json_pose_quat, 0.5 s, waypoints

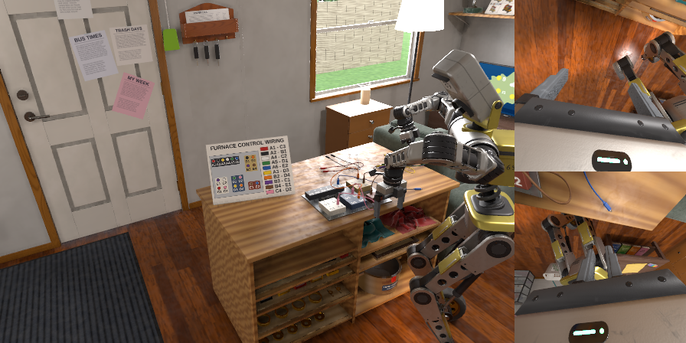R 209 -276 212, -39 14 -91, -33 -94 0, 20. L 331 190 170, 0 0 -100, -72 -70 0, 110. Base. Camera 426 1515 990, 28 -85 -45, -96 -28 -5
{"right": {"position": [0.209, -0.276, 0.212], "rotation": [0.035, -0.964, 0.165, 0.208], "gripper": 0.020}, "left": {"position": [0.331, 0.190, 0.170], "rotation": [0.002, -0.922, 0.388, -0.001], "gripper": 0.110}, "base": [0.000, 0.000, 0.000]}

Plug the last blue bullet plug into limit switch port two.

{"right": {"position": [0.187, -0.298, 0.150], "rotation": [0.010, -0.940, 0.028, 0.341], "gripper": 0.058}}
